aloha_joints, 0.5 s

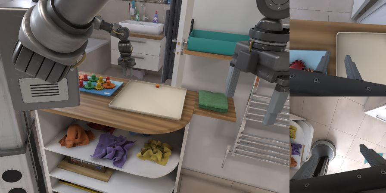R joints -30 137 33 101 -74 37 132, 476 -436 414, 0 0 -100, 0 -100 0, 110. L joints 75 75 -94 94 -65 -18 -26, 453 599 86, 17 18 -97, 73 -69 0, 38. Torso joints 791. Base. Camera 140 -755 619, 28 85 -45, 96 -28 6
[1.303, 1.304, -1.639, 1.635, -1.135, -0.316, -0.462, 0.34, -0.521, 2.395, 0.579, 1.762, -1.298, 0.652, 2.305, 1.00, 0.791, 0.000, 0.000, 0.000]

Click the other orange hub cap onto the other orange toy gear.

[1.312, 0.958, -1.610, 1.292, -1.169, -0.424, -0.327, 0.34, -0.521, 2.395, 0.579, 1.762, -1.298, 0.652, 2.304, 1.00, 0.791, 0.000, 0.000, 0.000]
